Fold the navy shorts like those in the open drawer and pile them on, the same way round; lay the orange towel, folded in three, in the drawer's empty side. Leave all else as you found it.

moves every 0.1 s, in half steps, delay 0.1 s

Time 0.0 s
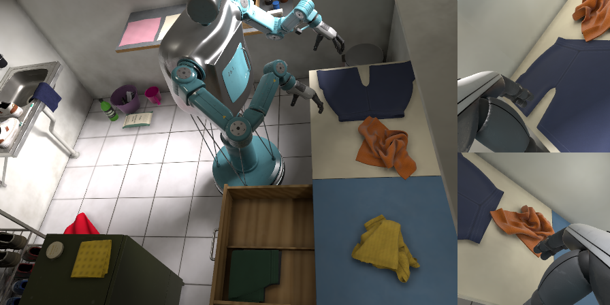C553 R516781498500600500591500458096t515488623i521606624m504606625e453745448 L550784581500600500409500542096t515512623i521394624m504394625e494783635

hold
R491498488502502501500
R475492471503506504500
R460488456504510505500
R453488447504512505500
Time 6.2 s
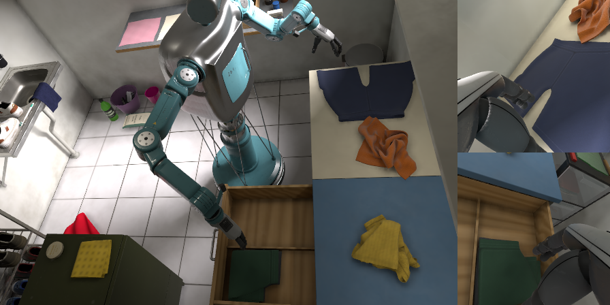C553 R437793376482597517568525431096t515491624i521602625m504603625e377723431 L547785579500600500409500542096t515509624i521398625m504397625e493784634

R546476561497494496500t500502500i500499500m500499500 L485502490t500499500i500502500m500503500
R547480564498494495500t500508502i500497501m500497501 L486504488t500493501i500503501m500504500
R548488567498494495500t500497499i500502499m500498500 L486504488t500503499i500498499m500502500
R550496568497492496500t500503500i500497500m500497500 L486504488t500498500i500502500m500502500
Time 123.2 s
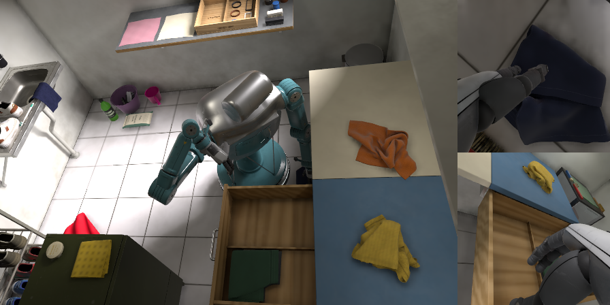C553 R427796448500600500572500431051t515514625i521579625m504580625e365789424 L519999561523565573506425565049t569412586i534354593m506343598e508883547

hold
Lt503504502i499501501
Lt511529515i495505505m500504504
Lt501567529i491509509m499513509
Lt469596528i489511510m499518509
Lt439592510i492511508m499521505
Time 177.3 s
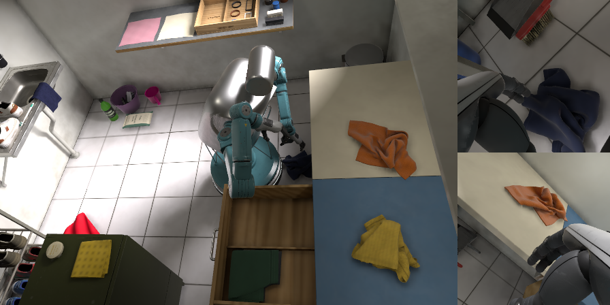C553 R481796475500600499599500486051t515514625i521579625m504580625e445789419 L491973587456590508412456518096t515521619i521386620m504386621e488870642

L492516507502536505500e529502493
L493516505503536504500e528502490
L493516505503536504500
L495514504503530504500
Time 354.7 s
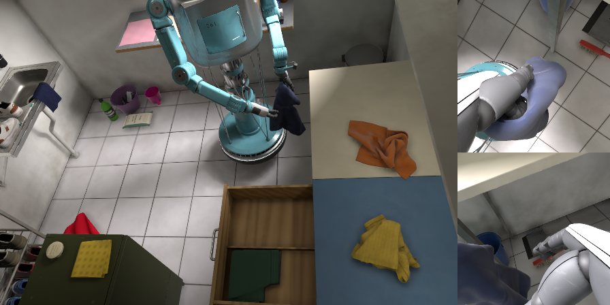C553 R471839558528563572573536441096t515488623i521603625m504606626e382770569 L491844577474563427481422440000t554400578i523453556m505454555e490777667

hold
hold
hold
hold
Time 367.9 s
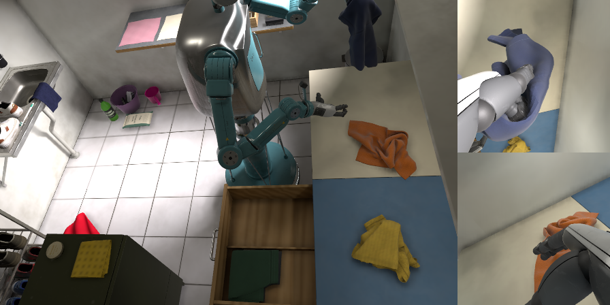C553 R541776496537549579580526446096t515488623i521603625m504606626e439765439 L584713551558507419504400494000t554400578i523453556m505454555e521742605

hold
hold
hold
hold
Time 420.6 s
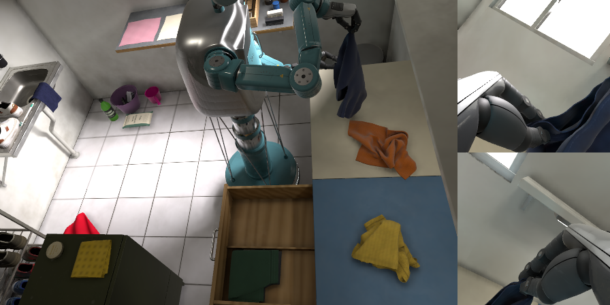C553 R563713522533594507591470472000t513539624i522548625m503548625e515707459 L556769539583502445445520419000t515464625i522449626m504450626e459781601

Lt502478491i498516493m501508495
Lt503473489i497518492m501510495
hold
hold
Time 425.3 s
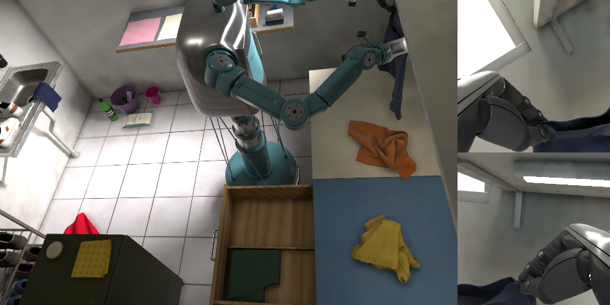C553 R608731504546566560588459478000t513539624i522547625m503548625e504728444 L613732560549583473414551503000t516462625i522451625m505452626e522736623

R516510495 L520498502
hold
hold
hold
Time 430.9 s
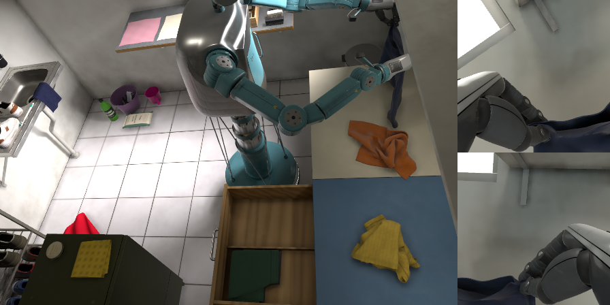C553 R607750504545565562588455484000t513539624i522547625m503548625e501736445 L612749561549584476415552506000t516462625i522451625m505452626e518743623

R471538503497494496500 L471540503
R466540504497494496500 L467540502501500498500
R461540504497494496500 L462538502e473526520
R457538504497492496500 L457538504501500498500e471526523
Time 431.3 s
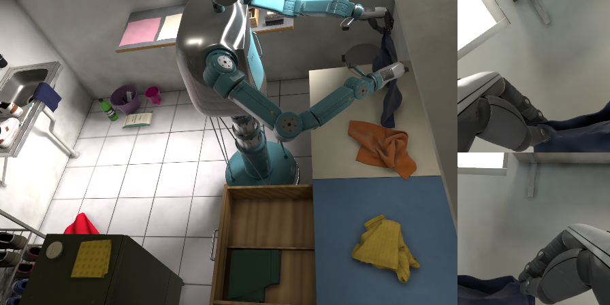C553 R600759505544565562587452489000t513539624i522547625m503548625e494743442 L605759561551583476416553506000t516462625i522451625m505452626e512751627

R455538503498492495500 L454538505
R452540504498492495500 L451540506501500498500
R451538506496492495500 L451538506
R451536503496492495500 L450538505499500497500
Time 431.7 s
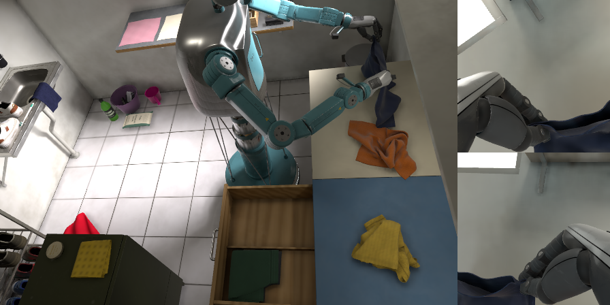C553 R590767505543565563585448495000t513539624i522547625m503548625e486748439 L595767562552582476416555506000t516462625i522451625m505452626e504757631

R450538505497490494500 L450536505
R450538505497490494500 L448536504501500498500
R450536505497488494500 L450538505502500496500
R451536506495488493500 L451538506e457520516
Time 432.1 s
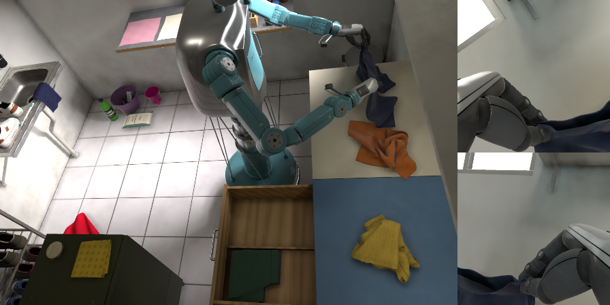C553 R580774506542564564583445501000t513539624i522547624m503548625e480751437 L585774563553581476417556506000t516462625i522451625m505452626e497762634

R454536505495488493500i495474484 L452536504499500497500e457518516
R454536505495488493500 L452536504499500497500e458520511
R455536503495488493500 L454538505502500496500e456520510
R455538503495488493500 L457538504502500496500e455518507
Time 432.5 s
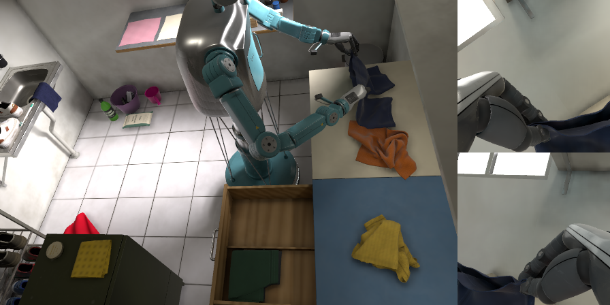C553 R569783507539565565579440512000t513539624i522547624m503548625e473752434 L574783565556580477419558506000t516462625i522451625m505452626e485768637

R455538503496486491500 L455538503500500496500e453516507
R457538504494486490500 L454538505
R454538505493486492500 L454538505500500496500
R455538503493486492500 L454538505500498496500
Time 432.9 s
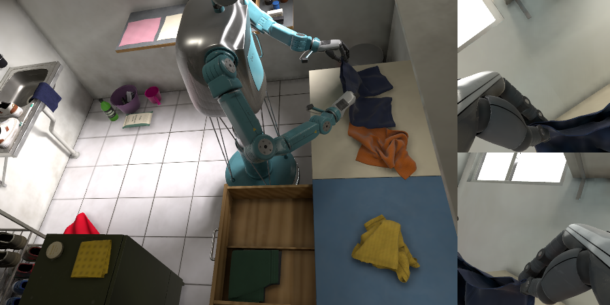C553 R559791508537565566573436522000t513539624i522547624m503548625e469753432 L564791566558578477421561506000t516462625i522451625m505452626e475771639

R455536503494486490500 L453536502500498496500
R454536505494484490500 L453536502500500496500
R454534505494484490500 L452536504500500496500e456504506
R455534503494484490500 L454536505502500496500
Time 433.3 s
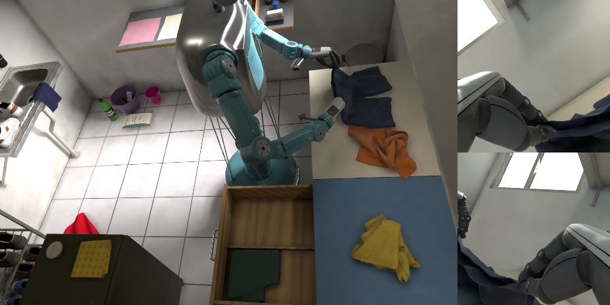C553 R549799509535565567565432533000t513539624i522547624m503549625e466753432 L554798566561576477423564506000t516462625i522451625m505452626e464773639

R455534503494484490500 L454534505502500496500
R455532503493484492500 L454534505500500496500
R457530504491486491500 L454532505500500496500
R457530504492486489500 L455530503500500496500
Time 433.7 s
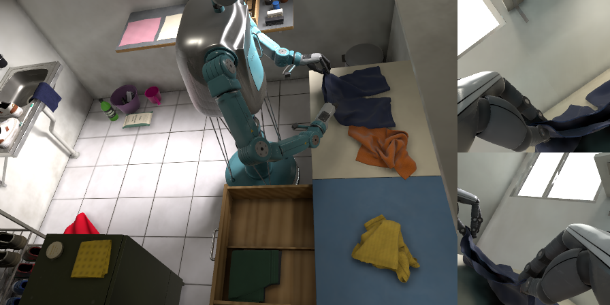C553 R540805510532566567556429543000t512540624i522547624m503549625e464753431 L544805567563574477425566506000t516462625i522451625m505452626e454774639

R457528504494484490500 L455528503500500496500
R457526504494484490500 L457526504500500496500
R460524503494484490500 L459524505500498496500
R460522503494484490500 L459524505500498496500
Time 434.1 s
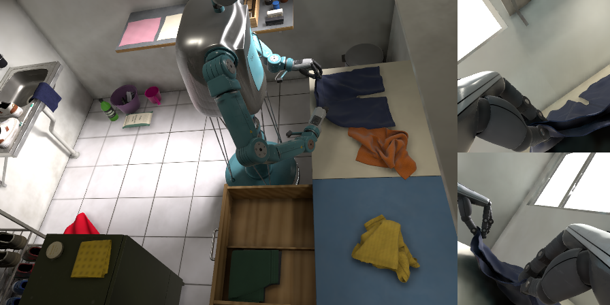C553 R532811511530567568546428551000t512539624i522547624m503549625e463754431 L536810568566572478427568506000t516462625i522451625m505452626e449773639

R461520504493486492500 L460522503500500496500
R464520503493488492500 L464520503502500496500
R466518504495488493500 L467518502502500496500
R470514502495488493500 L469516503
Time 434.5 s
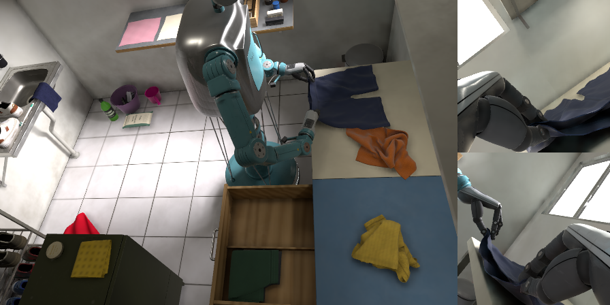C553 R523815511528568568536427558000t512539624i522547624m503549625e462754431 L528815569568570478429570506000t516462625i522451625m505452626e444773640

R473512504495488493500 L471516503501500498500
R476512503497490494500 L474512502499500497500
R478510502497490494500 L476510503499500497500
R481508501496492495500 L480510503501500498500
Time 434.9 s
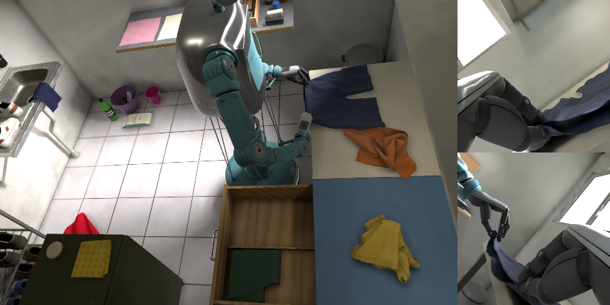C553 R518818512526569568528428563000t512540624i522547624m503549625e461755431 L522817569569569478431572506000t516462625i522451625m505452626e441772640

R488504501 L488506501
L496502500
hold
hold
L501506503
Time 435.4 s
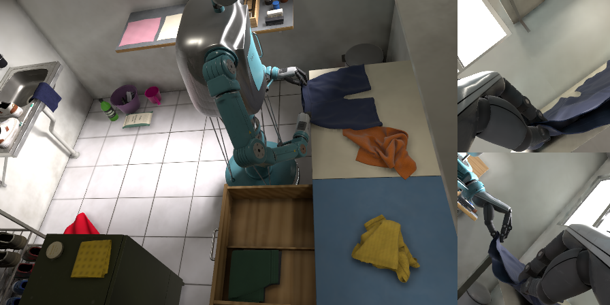C553 R516819512525570567525428565000t512540624i522547624m503549625e461754431 L520818569570568478431572506000t516462625i522451625m505452626e440772640

L501512507
L501516507
L502514505t502474489
L501508503t501480492i497511495m499504496
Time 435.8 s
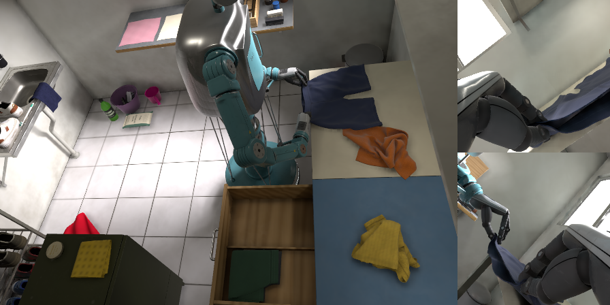C553 R516819512525570567525428565000t512540624i522547624m503549625e461754431 L520821571570568478431572507000t516462625i522451625m505452626e441772640

Lt500493497i499498500m499496499
Lt500501499i499490501m499491499
Lt500503500i501490500m500491500
Lt500504500i500494498m500492500
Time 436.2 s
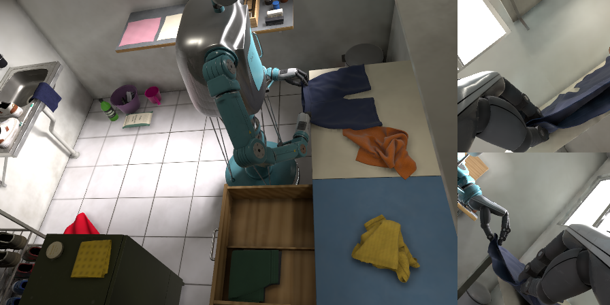C553 R516819512525570567525428565000t512540624i522547624m503549625e461754431 L520822571570568478431572506004t515463624i521443626m504444625e441772640

Li500498499m500497500
Lt500501500i500501500
Lt500503500i500498500m500498500
Li500498500
L497500501t500503500i500497500m500497500
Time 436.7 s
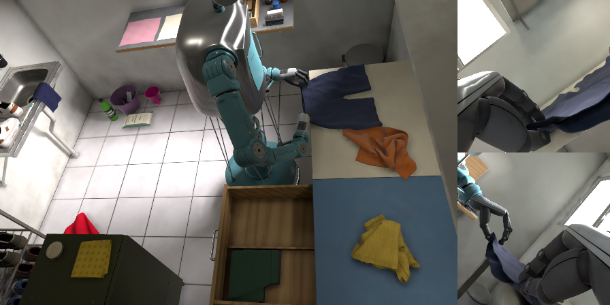C553 R516819512525570567525428565000t512540624i522547624m503549625e461754431 L520822571570568478431572506012t515467624i521440625m504439625e441772640

Lt500504500i500496500m500496500
hold
L498500499i500498500
Lt500503500i500497500m500497500
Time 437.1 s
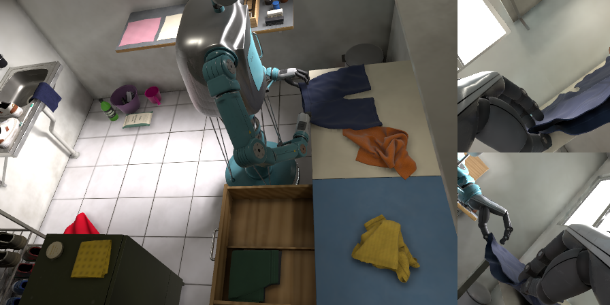C553 R516819512525570567525428565000t512540624i522547624m503549625e461754431 L520822571570568478431572506019t515470624i521436625m504436625e441772640

Lt500503500i500497500
hold
L497500501
Lt500503500i500497500m500497500
Lt500504500i500497500m500496500
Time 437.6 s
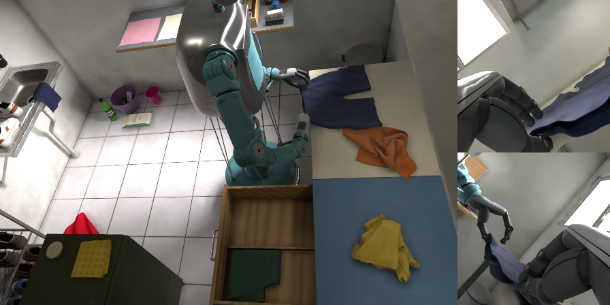C553 R516819512525570567525428565000t512540624i522547624m503549625e461754431 L520822571570568478431572506025t515473624i521433625m504433625e441772640

hold
hold
Lt501502500i500497500m500498500
L498500499
L496500500t500502500m500498500
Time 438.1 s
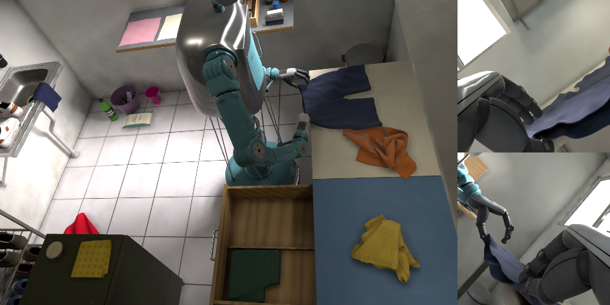C553 R516819512525570567525428565000t512540624i522547624m503549625e461754431 L519822571570568478431572506033t515477624i521429625m504429625e441772640

L490500501
L486500504i500499500
L481500506498498499500t500501500
L478498506t500501500m500499500
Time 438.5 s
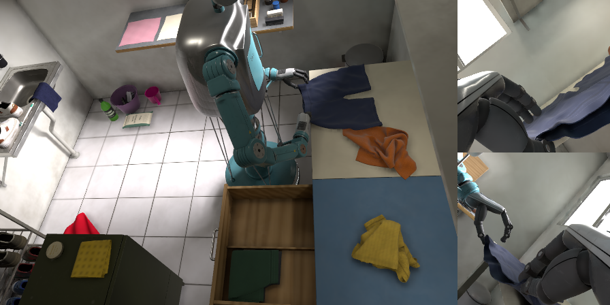C553 R516819512525570567525428565000t512540624i522547624m503549625e461754431 L517822571570568478431572506036t515479624i521427625m504427625e439771641

L477498505499498497500
L478496504t500502500i500499500m500498500
L482496504502500501500
L486494501503504504500i500498500
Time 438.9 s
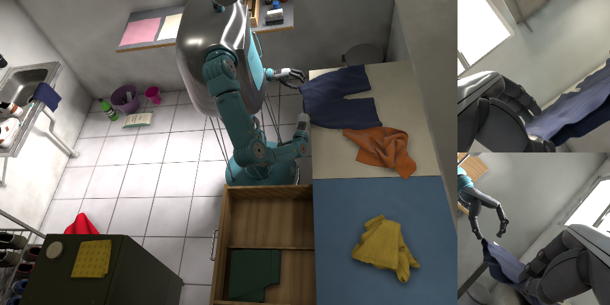C553 R516819512525570567525428565000t512540624i522547624m503549625e461754431 L512821573571567479432573505039t515480624i521426625m504426625e437770642

L487484500504506505500
L487474500503508506500t500501500m500499500
L489462499505512507500
L492456498509514509500t500502500i500499500m500499500e502474538
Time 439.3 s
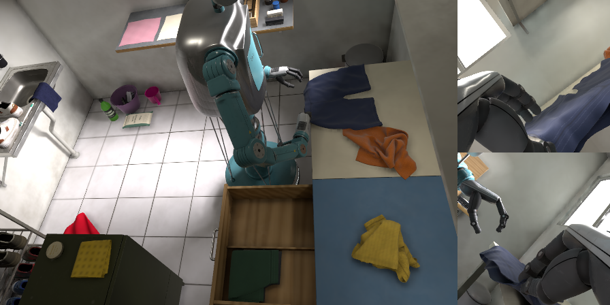C553 R516819512525570567525428565000t512540624i522547624m503549625e461754431 L509817573567571477429570511041t515481624i521425625m504425625e435766647

L496450498510514510500
L496448498509516512500i500499500m500499500
L501450498508516511500
L511452497508516511500t500501500i500499500m500499500
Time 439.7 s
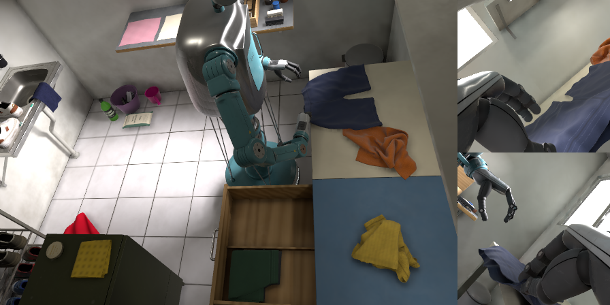C553 R516819512525570567525428565000t512540624i522547624m503549625e461754431 L508808572559577476426564522043t515483624i521424625m504424625e436762653

L522454494508516511500
L530454491508516511500i500499500m500499500
L539452487509516512500
L545452484510516510500t500501500i500499500m500499500
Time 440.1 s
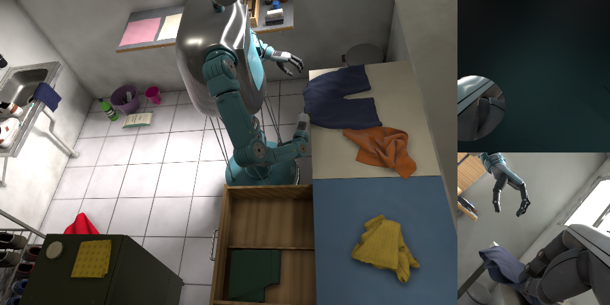C553 R516819512525570567525428565000t512540624i522547624m503549625e461754431 L513797570548584474424555536045t515483624i521423625m504423625e447758660

L548456483509514509500
L548460483506512510500m500499500
L546466486506512510500
L540472490505510507500
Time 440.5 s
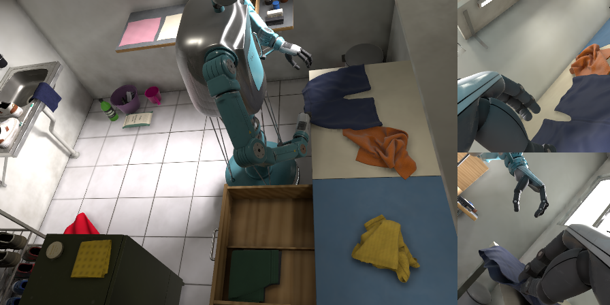C553 R516819512525570567525428565000t512540624i522547624m503549625e461754431 L522788567540588475425547546047t515484624i521422625m504422625e464758660

L522482494
hold
L500500500500500500500
hold
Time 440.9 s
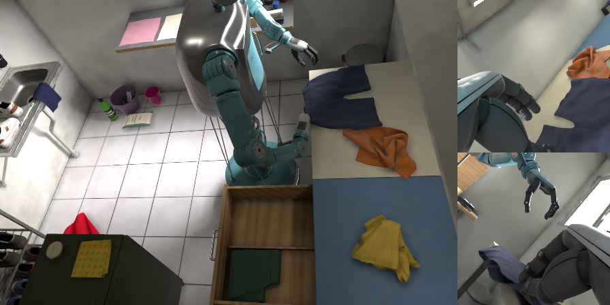C553 R516819512525570567525428565000t512540624i522547624m503549625e461754431 L526785566537590476425544550047t515484624i521422625m504422625e468757660

hold
L500498500
Le508502502
L500500500
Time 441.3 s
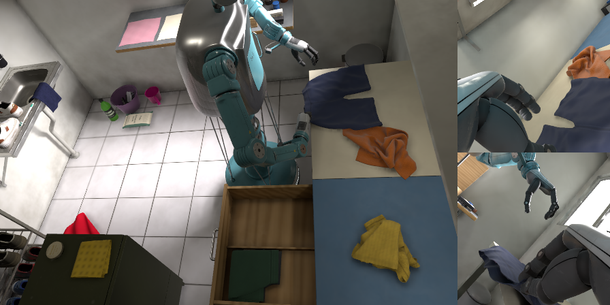C553 R516819512525570567525428565000t512540624i522547624m503549625e461755431 L526784566537590476425544550047t515484624i521422625m504422625e469757660

R500500500e497508494 Le508508502
hold
hold
hold
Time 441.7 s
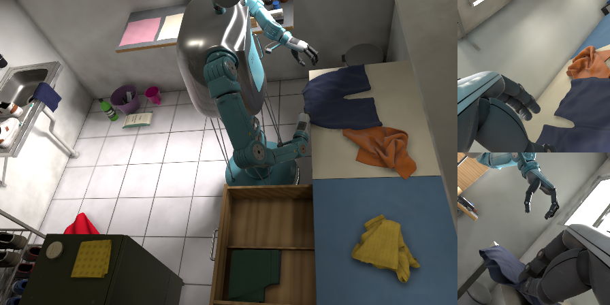C553 R515819512525570567525428565000t512540624i522547624m503549625e460755430 L526785566537590476425544550047t515484624i521422625m504422625e470758660

hold
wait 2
R502500501 B500500499
R503500504501498498500 B500500497
R505500507501496498500 B500500493
